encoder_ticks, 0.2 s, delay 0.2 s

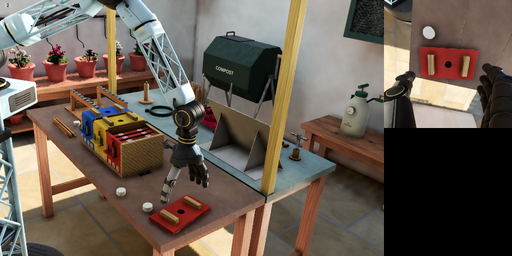R joints 72 57 -18 93 27 35 -78, 125 -707 116, 0 1 -100, 89 -45 -1, 152, tips 0 -90 176, 30 87 178, 0 88 178, -30 87 178. Torso joints 617. Base. Camera -967 -969 832, 90 20 -40, 25 -97 7
2866,2698,1840,3106,2357,2448,1156,152,0,-90,176,30,87,178,0,88,178,-30,87,178,617,0,0,2048

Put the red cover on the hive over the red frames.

2877,2729,1859,3102,2366,2409,1149,152,0,-90,176,30,87,178,0,88,178,-30,87,178,617,0,0,2048
